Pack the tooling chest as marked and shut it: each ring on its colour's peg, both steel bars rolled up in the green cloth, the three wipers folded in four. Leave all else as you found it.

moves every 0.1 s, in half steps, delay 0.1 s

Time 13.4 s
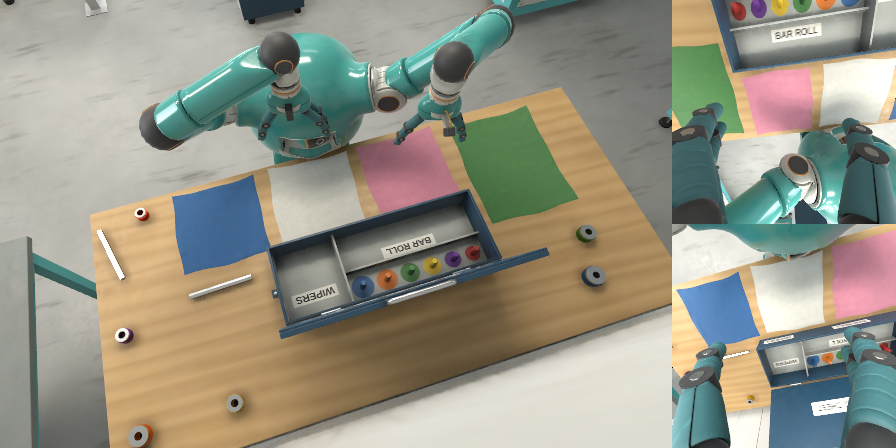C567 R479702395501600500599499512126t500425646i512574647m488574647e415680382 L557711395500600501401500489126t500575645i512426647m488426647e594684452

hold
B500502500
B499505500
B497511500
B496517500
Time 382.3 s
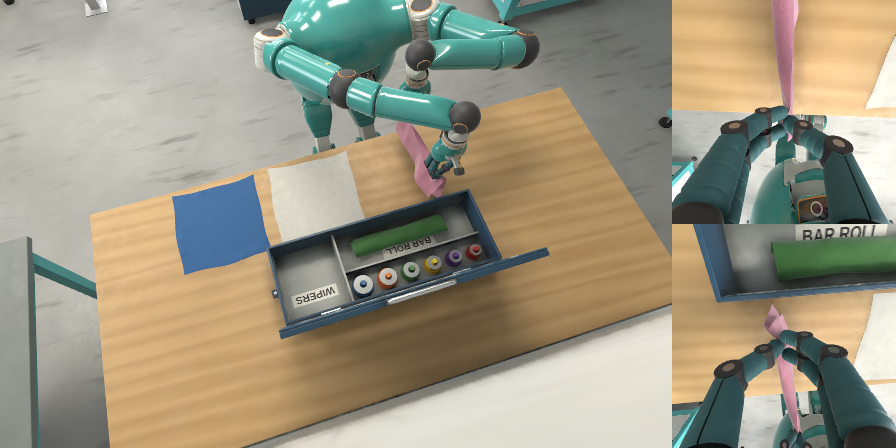C567 R573756399496600499404496473000t500492646i512504647m488505647e510713433 L556758446503600501404503473000t500507646i512496648m488496647e624716465

hold
hold
R496506498501500497500 L494506499501500497500
R488514496501500494500 L488512496
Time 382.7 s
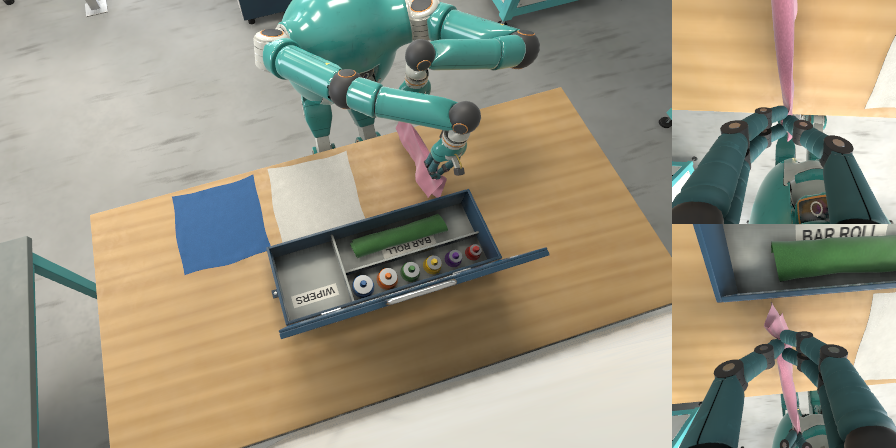C567 R573757399497600499404497473000t500492646i512504647m488505647e509713431 L556758446504600501404504473000t500507646i512496648m488496647e624716465

R478522493503500493500 L480520494501500494500
R474526493502500492500 L474526493502500492500e471498474
R474528493503500491500 L471526493502500489500e461484473
R471526493504500488500 L471526493504500488500e456480474
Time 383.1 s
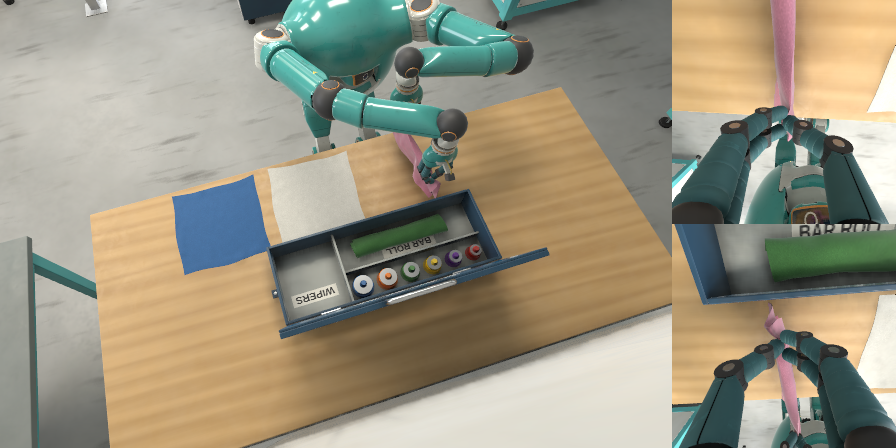C567 R569761398502600500404502473000t500492646i512504647m488505647e500714424 L552763445509600502404509473000t500507646i512496648m488496647e620716461

R470526494506500487500 L471526493504500488500e455488472
R470526494506500487500 L471526493504500488500e454496470
R471528493504500488500 L471526493503500486500e451490473
R471528493503500486500 L471526493501500487500e450482478
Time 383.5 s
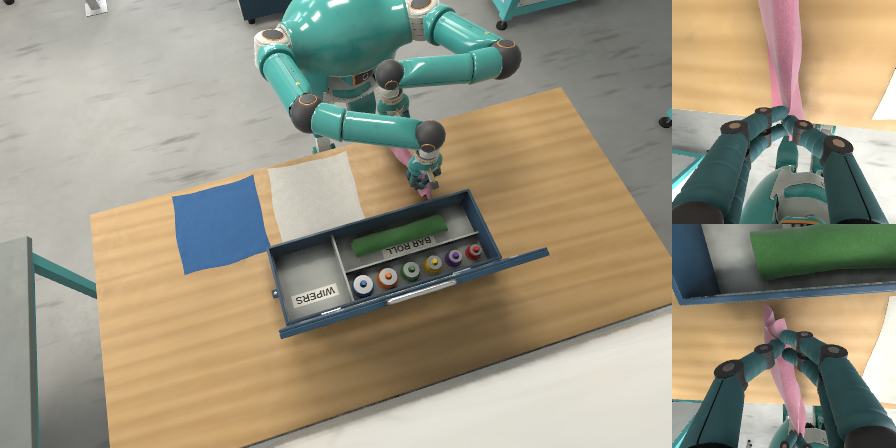C567 R562767396512599503404513473000t500492646i512504647m488505647e483717415 L545769443520598506406520474000t500507646i512496648m488496647e607713453

R471526493504500488500 L471526493502500489500e450492478
R471524493504500488500 L471526493504500488500e449500476
R471526493504500488500 L471526493504500488500
R470526491506500487500 L468524492502500489500e445496481
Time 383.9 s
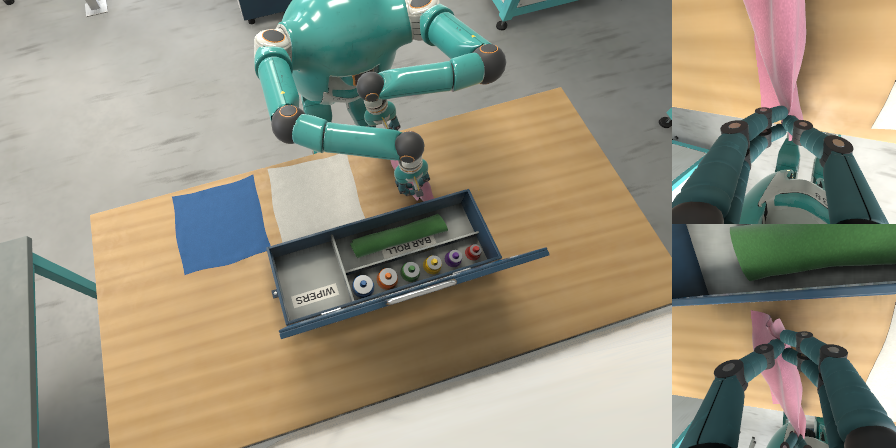C567 R556773394522597506406523474000t500492646i512504647m488505647e471721411 L539775441529595508408530474000t500507646i512496648m488496647e596712448

R470526494506500487500 L470524494502500489500e444488487
R470526494504500488500 L471524493503500486500e441494486
R471524493503500486500 L471524493503500486500e442504485
R470522491503500486500 L468524492504500488500e440500489
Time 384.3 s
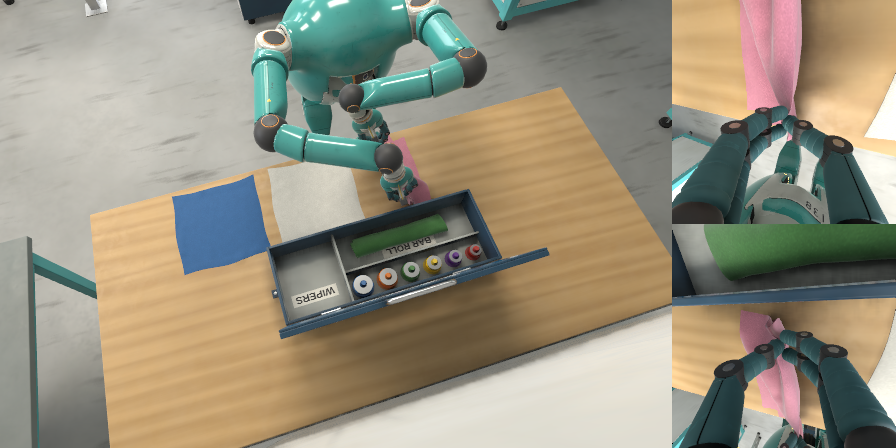C567 R550778392531595509409533475000t500492646i512504647m488505647e460726408 L533780440538592511412539475000t500507646i512496648m488496647e583711445

R468524492504500488500 L468524492502500489500e436492494
R467524493504500488500 L468522492502500489500e439500495
R468522492504500488500 L468520492504500488500e436510494
R468520492504500488500 L468520492504500488500e438508497
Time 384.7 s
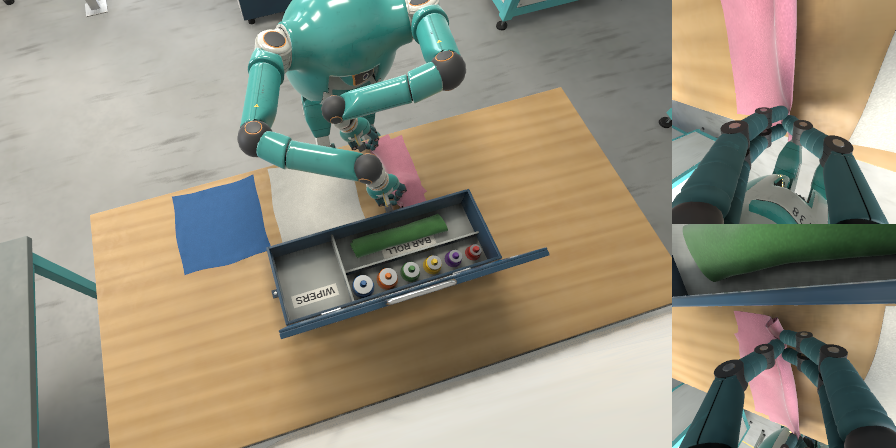C567 R543783390540591511412541476000t500492646i512504647m488505647e449731408 L527785438546588513416548476000t500507646i512496648m488496647e569712443

R474514493502500489500 L474516493501500490500e446500502
R481512496502500492500 L481512496500500493500e462498504
R491508497 Le478498503
L497502499
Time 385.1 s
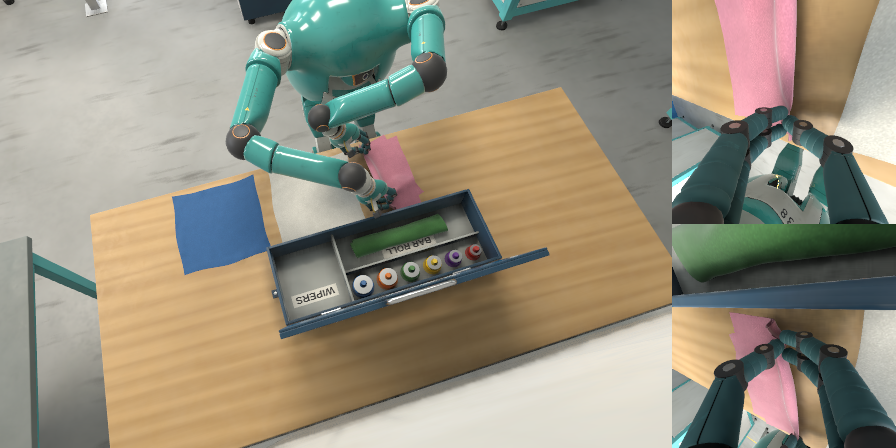C567 R539786389545588512415547476000t500492646i512503647m488505647e442734409 L522787437551585514419553477000t500507646i512496648m488496647e560712444

hold
hold
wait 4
R497500499t500514493i500490495m500490495 L497500499t500487493i500511494m500509495
R494500499t500506496i500499497m500498497 L494500499t500495496i500502497m500501497
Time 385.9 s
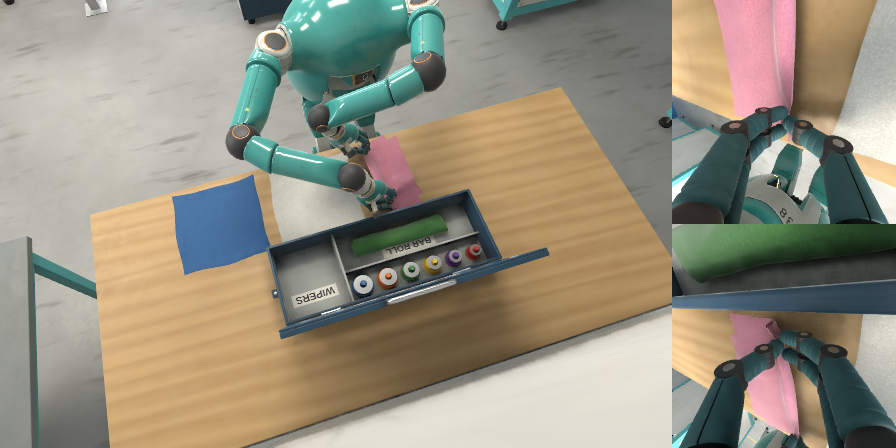C567 R539786389545588512415547476000t500492646i512503647m488505647e442734409 L522787437551585514418553477000t500507646i512496648m488496647e560712444

Rt500494498i500510499m500509499 Lt500507499i500491499m500490499
Rt500488500i500515500m500514500 Lt500513500i500485499m500485500
Rt500486500i500516500m500515500 Lt500515501i500485500m500485501
Rt500491501i500510501m500509501 Lt500509501i500490501m500491501
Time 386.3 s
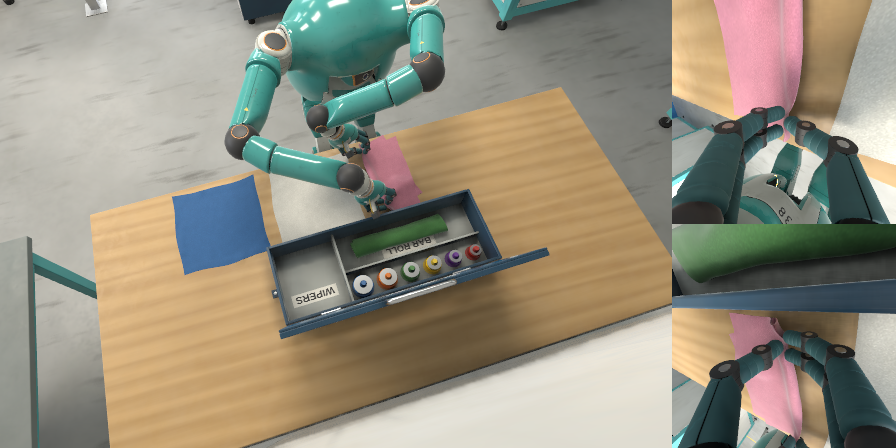C567 R538786389545588512415547476010t500485645i512513646m488513646e442734409 L522787436551585514418553477011t500515645i512487646m488487646e560712444

Rt500497500i500504500m500504500
Li500499500
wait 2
R492492498499500503500 L493492497501500502500
R486482497499500506500 L485482495501500504500
